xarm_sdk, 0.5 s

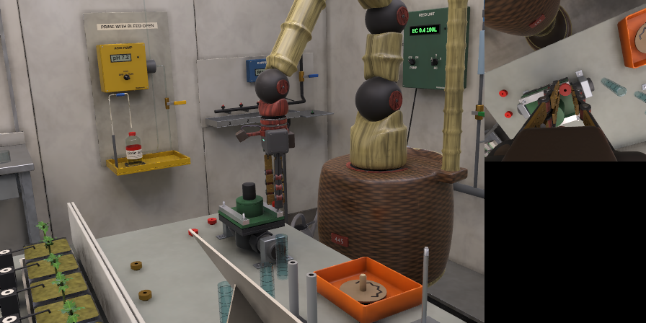R 411 -18 142, -1 0 -100, 50 87 -1, 25. Camera 1183 867 513, -59 -78 -23, -79 61 -5
arm.set_servo_cartesian([410.7, -17.8, 142.4, -179.5, -0.4, 150.2])
arm.set_gripper_position(162)

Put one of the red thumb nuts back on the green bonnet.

arm.set_servo_cartesian([410.2, -18.6, 135.3, -179.9, -0.3, 163.0])
arm.set_gripper_position(125)
